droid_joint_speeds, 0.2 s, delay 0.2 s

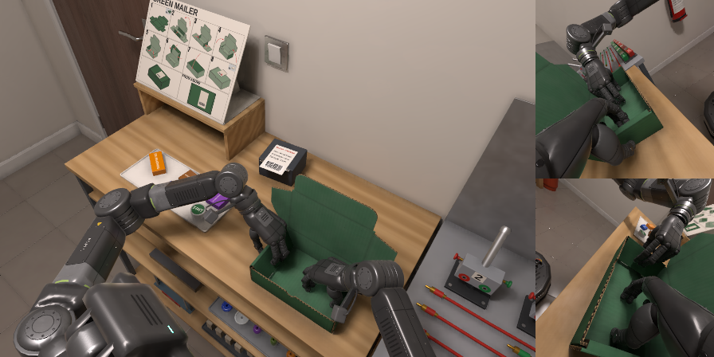R joints 109 39 -88 91 116 -64 -39, 545 -87 837, 1 0 -100, 6 100 0, 53, tips 15 12 124, 24 81 125, 6 80 125, -10 40 66, -21 39 60. L joints 96 37 -65 90 109 -75 -35, 537 74 864, -4 -11 -99, -6 99 -11, 27, tips 16 -27 123, 24 -69 126, 7 -69 125, -10 -41 62, -21 -39 57. Torso joints 125. Base. Camera 142 -248 1686, 53 44 -73, 63 -77 0

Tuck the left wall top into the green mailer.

[0.00, 0.00, 0.00, 0.01, 0.00, 0.00, 0.00, 0.45, -0.001, 0.023, -0.001, 0.000, 0.000, 0.000, 0.000, 0.000, 0.000, 0.000, 0.000, 0.000, 0.000, 0.000, 0.000, 0.00, 0.00, 0.00, 0.01, 0.00, 0.00, 0.00, 0.92, 0.000, -0.019, -0.004, -0.003, 0.009, -0.001, -0.005, 0.008, 0.002, 0.000, 0.000, 0.000, 0.000, 0.000, 0.000, 0.001, 0.000, 0.000, 0.00]
